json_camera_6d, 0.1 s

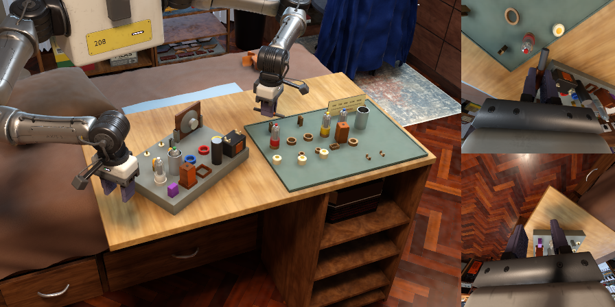R -266 89 1246, -2 78 62, -89 -30 35, 42. L 116 -131 1591, -1 78 62, -43 56 -71, 12. Base. Camera 1829, 1 -78 -62
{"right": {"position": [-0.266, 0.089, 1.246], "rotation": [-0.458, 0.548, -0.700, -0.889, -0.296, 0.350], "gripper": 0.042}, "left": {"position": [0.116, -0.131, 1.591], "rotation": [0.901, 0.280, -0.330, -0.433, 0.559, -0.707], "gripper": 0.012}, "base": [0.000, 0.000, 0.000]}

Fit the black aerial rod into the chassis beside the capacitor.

{"right": {"position": [-0.267, 0.089, 1.246], "rotation": [-0.458, 0.548, -0.700, -0.889, -0.296, 0.350], "gripper": 0.042}, "left": {"position": [0.107, -0.129, 1.587], "rotation": [0.822, 0.364, -0.437, -0.569, 0.508, -0.647], "gripper": 0.000}, "base": [0.000, 0.000, 0.000]}
